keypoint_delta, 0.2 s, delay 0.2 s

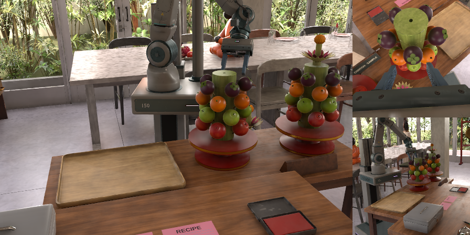R 199 293 1197, -23 77 -59, -94 -1 35, 64. Base. Camera 590, -1 37 93, 100 2 0

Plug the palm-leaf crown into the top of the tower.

R526528493525538564523536558 B500500500
